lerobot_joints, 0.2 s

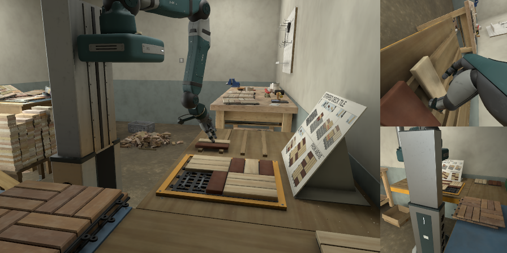R joints -57 81 112 -59 -43, 309 362 36, 48 0 -88, 1 100 0, 36, tips 15 12 125, 15 82 125, 6 43 74. Torso joints 918. Base. Camera 483 -857 366, -22 95 -22, 97 23 0
{"j1.pos": -56.9, "j2.pos": 80.7, "j3.pos": 112.5, "j4.pos": -58.8, "j5.pos": -42.5, "grip.pos": 37, "thumb_x.pos": 14.7, "thumb_y.pos": 12.0, "thumb_z.pos": 124.7, "index_x.pos": 15.3, "index_y.pos": 81.9, "index_z.pos": 125.0, "middle_x.pos": 6.4, "middle_y.pos": 43.3, "middle_z.pos": 74.5, "t1.pos": 918.3, "forward.pos": 0.0, "left.pos": 0.0, "turn_left.pos": 0.0}

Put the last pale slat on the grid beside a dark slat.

{"j1.pos": -56.9, "j2.pos": 82.0, "j3.pos": 111.2, "j4.pos": -58.9, "j5.pos": -42.5, "grip.pos": 37, "thumb_x.pos": 14.8, "thumb_y.pos": 11.9, "thumb_z.pos": 124.7, "index_x.pos": 15.3, "index_y.pos": 81.9, "index_z.pos": 124.9, "middle_x.pos": 5.5, "middle_y.pos": 43.3, "middle_z.pos": 74.0, "t1.pos": 918.4, "forward.pos": 0.0, "left.pos": 0.0, "turn_left.pos": 0.0}
